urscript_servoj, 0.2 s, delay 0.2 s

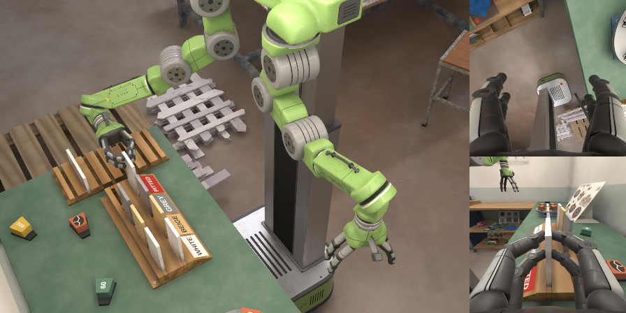R joints 24 -10 59 24 131 -142 33, 455 -112 147, 2 99 -13, 100 -1 2, 3, tips 18 -8 146, 18 11 146, -18 10 146, -18 -9 146. L joints 82 -27 96 46 66 -155 140, 135 578 217, 0 0 -100, 91 -41 0, 126, tips 18 74 147, 18 -74 147, -18 -74 147, -18 74 147. Torso joints 812. Base. Camera 776 1119 1447, -34 -59 -73, -85 53 -4
servoj([0.4183, -0.1711, 1.0331, 0.4213, 2.2842, -2.4697, 0.5805]) # right
rq_move(249) # right
set_thumb([0.018, -0.008, 0.146]) # right
set_index([0.018, 0.011, 0.146]) # right
set_middle([-0.018, 0.010, 0.146]) # right
set_ring([-0.018, -0.009, 0.146]) # right
servoj([1.4318, -0.4712, 1.6716, 0.8115, 1.1576, -2.7090, 2.4479]) # left
rq_move(0) # left
set_thumb([0.018, 0.074, 0.147]) # left
set_index([0.018, -0.074, 0.147]) # left
set_middle([-0.018, -0.074, 0.147]) # left
set_ring([-0.018, 0.074, 0.147]) # left
set_torso([0.812])
set_base([0.000, 0.000, 0.0000])

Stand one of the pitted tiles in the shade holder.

servoj([0.4184, -0.1456, 0.9932, 0.4129, 2.2683, -2.4578, 0.5479]) # right
rq_move(255) # right
set_thumb([0.018, 0.016, 0.131]) # right
set_index([0.018, -0.023, 0.125]) # right
set_middle([-0.018, -0.026, 0.122]) # right
set_ring([-0.018, 0.026, 0.125]) # right
set_base([0.000, 0.000, 0.0001])
